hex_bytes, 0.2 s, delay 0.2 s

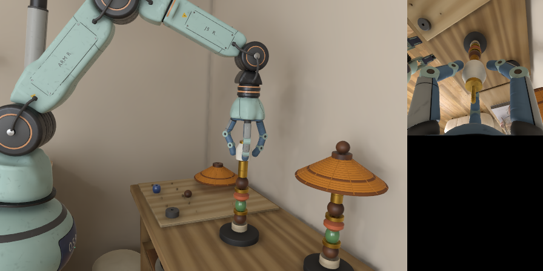R 117 198 817, -1 100 0, 82 1 -57, 50, tips 0 -33 147, 29 16 146, -28 16 146. Base. Camera 1265, 1 19 98, 100 -3 0

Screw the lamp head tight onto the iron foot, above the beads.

8007FE7F78017F12F6A60800800800800800800800800800800800800
